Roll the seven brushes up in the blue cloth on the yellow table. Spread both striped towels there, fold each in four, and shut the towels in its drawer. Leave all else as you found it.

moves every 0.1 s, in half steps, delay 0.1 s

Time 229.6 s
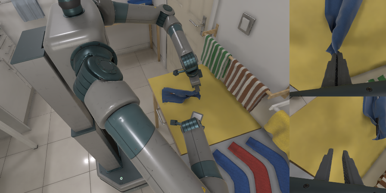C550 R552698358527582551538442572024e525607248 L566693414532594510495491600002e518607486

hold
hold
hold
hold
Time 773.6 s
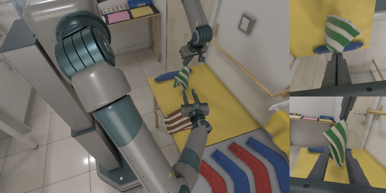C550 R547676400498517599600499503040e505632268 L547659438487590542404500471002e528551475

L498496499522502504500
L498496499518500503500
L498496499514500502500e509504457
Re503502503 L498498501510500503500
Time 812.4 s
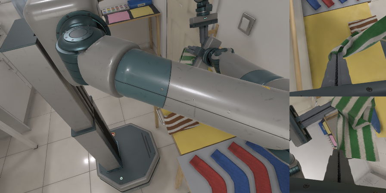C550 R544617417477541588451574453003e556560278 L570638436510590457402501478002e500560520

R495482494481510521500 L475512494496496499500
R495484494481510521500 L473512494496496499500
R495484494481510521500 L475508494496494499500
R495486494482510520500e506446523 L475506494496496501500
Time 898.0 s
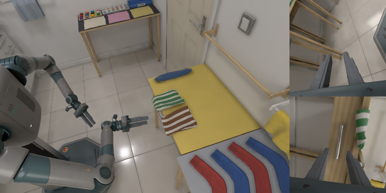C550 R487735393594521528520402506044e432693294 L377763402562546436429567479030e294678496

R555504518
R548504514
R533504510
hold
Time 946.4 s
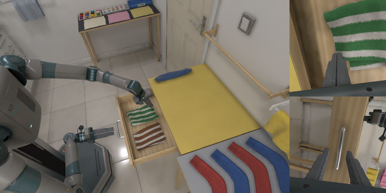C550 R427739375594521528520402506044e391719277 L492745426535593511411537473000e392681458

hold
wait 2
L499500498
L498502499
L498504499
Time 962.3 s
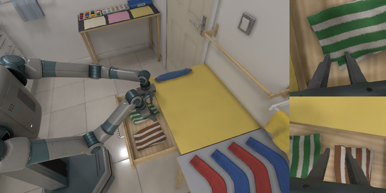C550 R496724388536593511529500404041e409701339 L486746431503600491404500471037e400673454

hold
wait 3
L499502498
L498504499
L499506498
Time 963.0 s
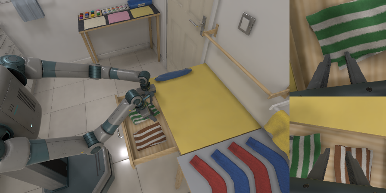C550 R496724388536593511529500404041e409701339 L485747431503600491404500471037e400674454

L498508499
hold
L498506499
L498504499
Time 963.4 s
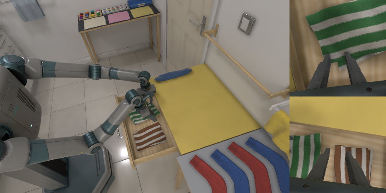C550 R496723388536593511529500404041e409700339 L486747431503600491404500471037e400674454

hold
hold
L498504499502500499495
hold
hold
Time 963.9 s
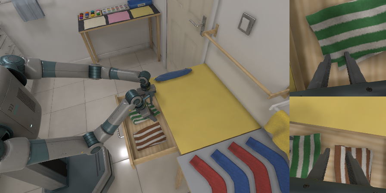C550 R496724388536593511529500404041e409700339 L486747431502600492404500471032e400674454

L498504499500500500500
L498504499500500500496
hold
hold
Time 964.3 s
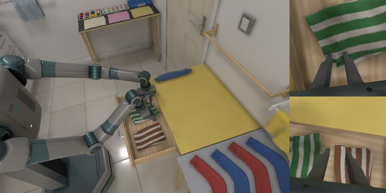C550 R496724388536593511529500404041e409700339 L485747431502600491404500472028e401673453

hold
L498504499501500498495
hold
hold
hold
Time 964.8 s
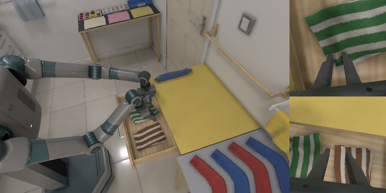C550 R496724388536593511529500404041e409700339 L485747431503600491404500472024e400674454

L498504499500498500496
hold
hold
hold
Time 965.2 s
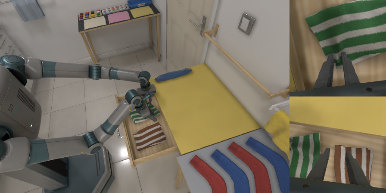C550 R496724388536593511529500404041e409700339 L485747431503600491404500471021e400674454

L498506499502500501495
hold
L498504499
hold
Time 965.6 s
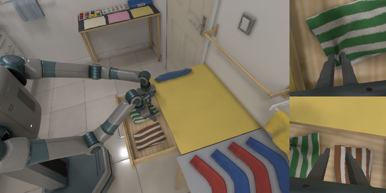C550 R496723388536593511529500404041e409700339 L486747431502600492404500471016e401674453

L498504499501500498495
hold
hold
L497504497500500500500
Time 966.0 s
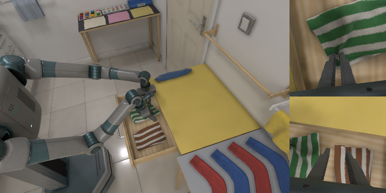C550 R496724388536593511529500404041e409700339 L486747431503600492404500471012e400674454

L497506497500500500497
hold
L496504499
hold
L496506499500500500497
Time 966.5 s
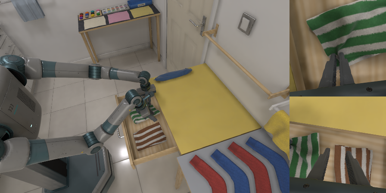C550 R496724388536593511529500404041e409700339 L486747431503600492404501471009e400674454

hold
hold
L496504499
hold
L496506499
hold
hold
hold
hold
L496504499
hold
L496506499
hold
hold
L496504499
hold
L496506499
hold
hold
hold
L496504499
hold
L496506499
hold
hold
L496504499
hold
L496506499
hold
hold
L496504499
hold
hold
L496506499
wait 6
L496504499
hold
hold
L496506499
hold
hold
hold
L496504499
hold
hold
L496506499
hold
hold
L496496499499500498500
L494496498495500494500
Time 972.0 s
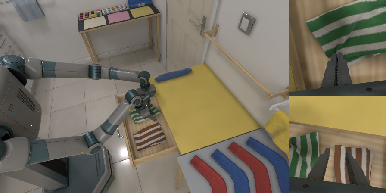C550 R496723388536593511529500404041e409700339 L486747431503600492404501471003e400674454

L492490500493500489500
L492484500489502486500
L492476500489502482500
L493472502489502482500
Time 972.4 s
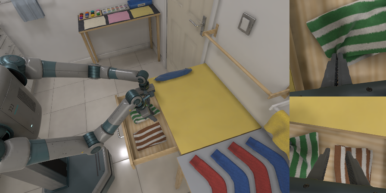C550 R496724388536593511529500404041e409701339 L485747431508599489404504471003e397676458

L492472500487502481500
L492474500489502482500
L494476500488502484500
L494480500491500487500
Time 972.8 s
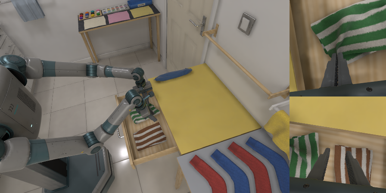C550 R496724388536593511529500404041e409700339 L484743432517597482405512472003e390679464

L496484501495500490500
hold
L498494499499500498500
hold
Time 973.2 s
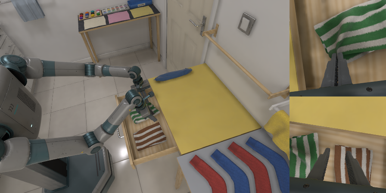C550 R496724388536593511529500404041e409700339 L483740432523595479406517472003e385680468

L499498498
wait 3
L499498498
L499498496
hold
hold
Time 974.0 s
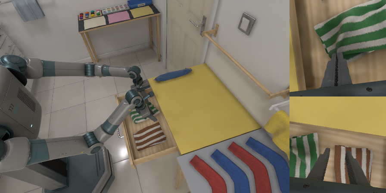C550 R496724388536593511529500404041e409700339 L483740432523595478406517472003e385680468

hold
hold
L498492499499502498500
L496486499498502493500
L492480500495502490500
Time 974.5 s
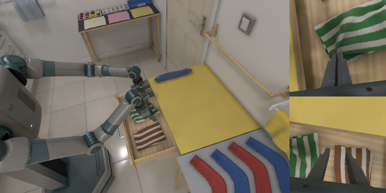C550 R496724388536593511529500404041e409700339 L484740432524595478406517472003e385680468

L488476499493502488500
L484472497492502485500
L482472499492504485500
L478472496491504483500
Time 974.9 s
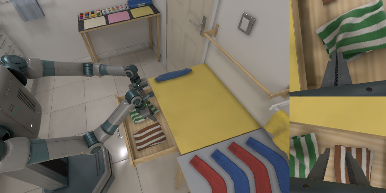C550 R496724388536593511529500404041e409700339 L482737432530592475407522472003e381682471

L476472497491504483500
L474474496491504483500
L478472498492504485500
L480478496493504488500
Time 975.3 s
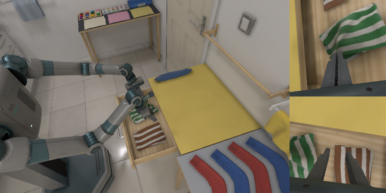C550 R496724388536593511529500404041e409700339 L478733432537588470408530473003e373684476

L486480498495502490500
L488486497496502493500
L494490498
hold
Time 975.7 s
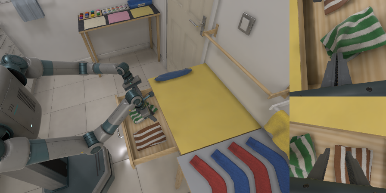C550 R496724388536593511529500404041e409700339 L476730431542585467410534473003e368685479

hold
hold
L502500494
L507500492501500502500
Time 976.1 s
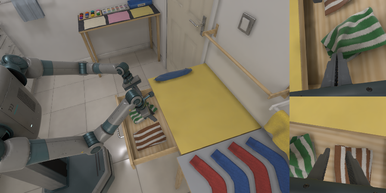C550 R496724388536593511529500404041e409700339 L476730431542584467410534473003e368685479

L512502487503498505500
L515502486
L519506485505498506500
L519508485505498506500
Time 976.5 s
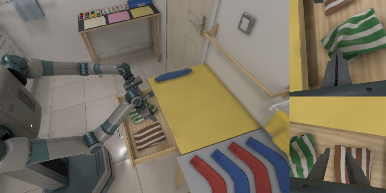C550 R496724388536593511529500404041e409700339 L478730430540585467409533473003e370685477

L523512486504498507500
L522514488504498507500
L524518488504498507500
L524522490504498507500
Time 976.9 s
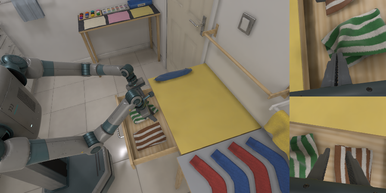C550 R496724388536593511529500404041e409700339 L482733428537588469408530473003e375684474

L523524492506498508500
L523526494506498508500
L520526497506498508500
L515528500504498507500
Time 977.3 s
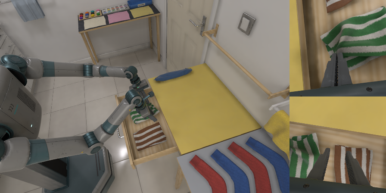C550 R496724388536593511529500404041e409700339 L486737427534590472407526473003e381683470

L512528503505498506500
L511526505505498506500
L509524505505498506500
L507522506505498506500
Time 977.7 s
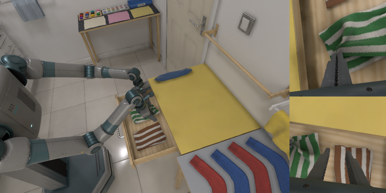C550 R496724388536593511529500404041e409700339 L488741428530592474407523472003e384683466

L503518505
L499516504503498503500
L499510504
L498504501501500502500
